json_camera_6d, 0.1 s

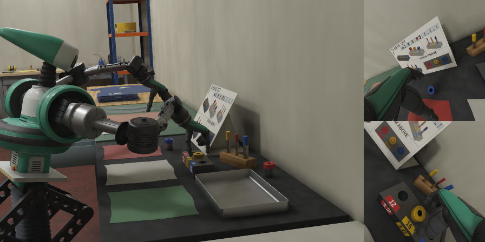R 67 118 1747, 11 99 12, 88 -15 46, 38, tips 15 10 124, 15 83 126, 6 43 74, -10 40 66, -22 39 59. L -96 -58 1971, 4 98 19, -81 15 -57, 96, tips 15 12 123, 21 -106 124, 4 -106 125, -13 -107 122, -28 -104 102. Base. Camera 526, -5 -98 -19
{"right": {"position": [0.067, 0.118, 1.747], "rotation": [-0.468, -0.053, 0.882, 0.877, -0.152, 0.456], "gripper": 0.038, "thumb": [0.015, 0.010, 0.124], "index": [0.015, 0.083, 0.126], "middle": [0.006, 0.043, 0.074], "ring": [-0.010, 0.040, 0.066], "little": [-0.022, 0.039, 0.059]}, "left": {"position": [-0.096, -0.058, 1.971], "rotation": [0.582, 0.128, -0.803, -0.812, 0.145, -0.565], "gripper": 0.096, "thumb": [0.015, 0.012, 0.123], "index": [0.021, -0.106, 0.124], "middle": [0.004, -0.106, 0.125], "ring": [-0.013, -0.107, 0.122], "little": [-0.028, -0.104, 0.102]}, "base": [0.000, 0.000, 0.000]}

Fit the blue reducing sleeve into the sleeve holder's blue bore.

{"right": {"position": [0.065, 0.094, 1.743], "rotation": [-0.469, -0.053, 0.881, 0.876, -0.154, 0.457], "gripper": 0.038, "thumb": [0.015, 0.009, 0.124], "index": [0.015, 0.084, 0.126], "middle": [0.006, 0.044, 0.074], "ring": [-0.010, 0.040, 0.066], "little": [-0.021, 0.039, 0.059]}, "left": {"position": [-0.096, -0.058, 1.971], "rotation": [0.582, 0.128, -0.803, -0.812, 0.145, -0.565], "gripper": 0.096, "thumb": [0.015, 0.012, 0.123], "index": [0.021, -0.106, 0.124], "middle": [0.004, -0.106, 0.125], "ring": [-0.013, -0.107, 0.122], "little": [-0.028, -0.104, 0.102]}, "base": [0.000, 0.000, 0.000]}
